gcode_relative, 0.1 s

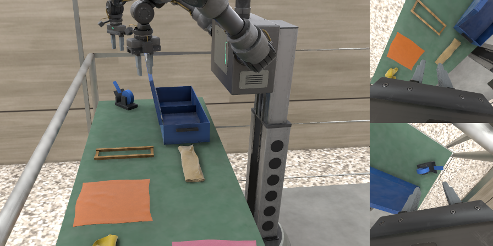R 563 -518 332, 0 0 -100, 61 -79 0, 56. L 467 191 401, 0 -1 -100, -94 -34 0, 30. Base. Camera 545 1498 786, -15 -90 -41, -99 17 0

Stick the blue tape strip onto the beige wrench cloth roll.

T1 G91 G1 X4.0 Y-5.9 Z-18.3
